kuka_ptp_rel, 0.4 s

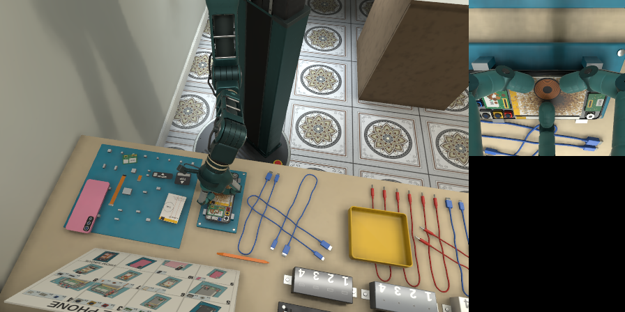R joints -52 11 101 -27 -81 -139, 370 288 27, 0 1 -100, -99 -14 -1, 31, tips 0 -24 136, 21 12 136, -21 12 136. Torso joints 650. Base. Camera 547 580 860, -31 -37 -88, -74 67 -1

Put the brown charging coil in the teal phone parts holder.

PTP_REL {A1 0.00, A2 0.03, A3 -0.05, A4 0.00, A5 0.00, A6 0.00}
GRIP(23.4)
SET_thumb({thumb_x 0.0, thumb_y 3.0, thumb_z -1.4})
SET_index({index_x -4.1, index_y -2.8, index_z -1.5})
SET_middle({middle_x 4.5, middle_y -2.5, middle_z -1.2})
